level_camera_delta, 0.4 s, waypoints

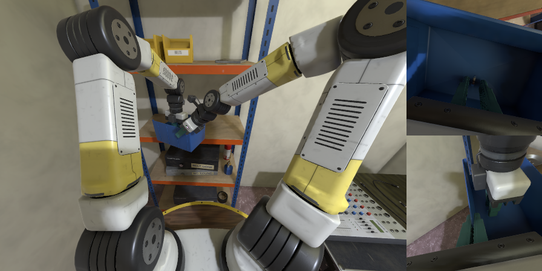R -113 330 549, -62 70 37, 48 -3 88, 3. L -137 392 621, -3 100 -6, 88 0 -48, 24. Camera 476, 0 52 85, 100 0 0

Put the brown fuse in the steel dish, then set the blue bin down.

R500499500501500500498 L499511502500500500497
